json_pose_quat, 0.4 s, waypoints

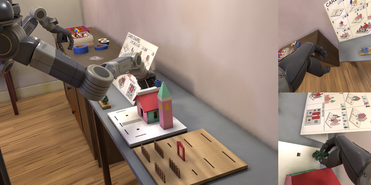R 613 -2 57, 29 -15 -95, 46 89 0, 17, tips 15 28 125, 25 61 126, 6 61 126, -10 42 56, -22 42 51. L 333 471 223, 0 1 -100, -91 -42 0, 28, tips 15 -25 124, 24 -68 125, 6 -68 125, -10 -40 66, -21 -39 59. Base. Camera 136 -1258 635, 30 87 -39, 93 -36 -9
{"right": {"position": [0.613, -0.002, 0.057], "rotation": [0.159, 0.232, 0.959, -0.039], "gripper": 0.017, "thumb": [0.015, 0.028, 0.125], "index": [0.025, 0.061, 0.126], "middle": [0.006, 0.061, 0.126], "ring": [-0.010, 0.042, 0.056], "little": [-0.022, 0.042, 0.051]}, "left": {"position": [0.333, 0.471, 0.223], "rotation": [0.002, -0.843, 0.538, 0.003], "gripper": 0.028, "thumb": [0.015, -0.025, 0.124], "index": [0.024, -0.068, 0.125], "middle": [0.006, -0.068, 0.125], "ring": [-0.010, -0.040, 0.066], "little": [-0.021, -0.039, 0.059]}, "base": [0.000, 0.000, 0.000]}

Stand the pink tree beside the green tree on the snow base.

{"right": {"position": [0.613, -0.003, 0.059], "gripper": 0.032, "thumb": [0.015, 0.023, 0.125], "index": [0.025, 0.071, 0.126], "middle": [0.006, 0.070, 0.126], "ring": [-0.010, 0.040, 0.061], "little": [-0.022, 0.040, 0.056]}, "left": {"thumb": [0.015, -0.026, 0.124]}}
